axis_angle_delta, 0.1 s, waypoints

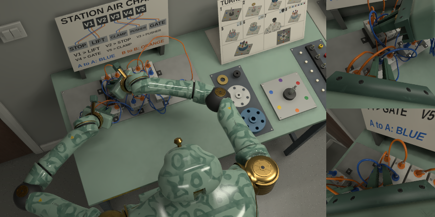R 661 83 76, 53 44 -73, 64 -77 0, 12. L 568 132 64, 52 -45 -73, -65 -76 0, 12. Base. Camera -50 175 1461, 36 -17 -92, -36 -93 3

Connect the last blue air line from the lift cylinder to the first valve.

right position: -0.1 0.0 0.2; rotation: 0.79 -0.60 -0.15 0.7; gripper: 2.2
left position: -0.1 0.0 0.2; rotation: -0.37 -0.91 0.20 0.2; gripper: 2.2
base: 0.0 0.0 0.0
